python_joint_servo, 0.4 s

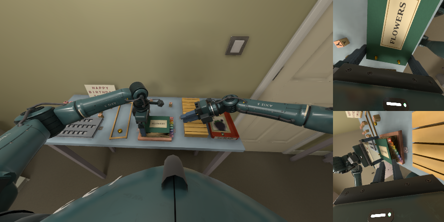R joints 79 47 -103 93 -31 40 3, 464 -66 956, -2 87 -49, -1 -49 -87, 20. L joints 65 33 -76 96 -110 92 152, 461 130 903, 0 0 -100, -100 -2 0, 110. Torso joints 442. Base. Head 3 46. Camera 110 4 1371, 70 3 -72, 5 -100 0
right.servo_j([1.371, 0.823, -1.798, 1.624, -0.539, 0.692, 0.060])
right.gripper.move(0.020)
left.servo_j([1.136, 0.579, -1.327, 1.684, -1.924, 1.605, 2.647])
left.gripper.move(0.110)
torso.move(0.442)
base.move(0.000, 0.000, 0.000)
head.move(0.050, 0.801)

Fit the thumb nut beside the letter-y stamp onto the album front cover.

right.servo_j([1.370, 0.823, -1.798, 1.624, -0.538, 0.692, 0.059])
left.servo_j([1.187, 0.588, -1.321, 1.709, -1.875, 1.642, 2.664])
head.move(0.048, 0.800)
